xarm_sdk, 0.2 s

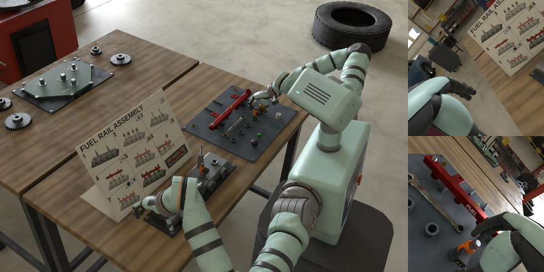R 415 -427 59, 0 0 -100, 100 -9 0, 52, tips 12 7 104, 20 72 106, 5 72 105. L 359 424 273, 0 0 -100, -100 0 0, 81, tips 13 10 103, 18 -89 104, 3 -89 105. Base. Camera -67 970 1170, 35 -67 -66, -87 -49 3
right.set_servo_cartesian([415.2, -427.3, 58.8, 180.0, 0.0, 85.0])
right.set_gripper_position(549)
right.move_thumb(12.4, 7.1, 104.0)
right.move_index(20.1, 72.0, 105.6)
right.move_middle(5.3, 71.5, 104.7)
left.set_servo_cartesian([359.1, 423.6, 273.4, 179.9, 0.0, -90.0])
left.set_gripper_position(850)
left.move_thumb(12.7, 10.3, 103.3)
left.move_index(17.8, -89.0, 104.3)
left.move_middle(3.4, -89.5, 105.3)
base.move(0.0, 0.0, 0.0)

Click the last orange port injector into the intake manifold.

right.set_servo_cartesian([415.2, -427.3, 53.0, 180.0, 0.0, 85.0])
right.set_gripper_position(550)
right.move_thumb(12.3, 7.3, 104.0)
right.move_middle(5.1, 71.1, 104.6)
left.set_servo_cartesian([359.0, 423.7, 273.4, 179.9, -0.1, -90.0])
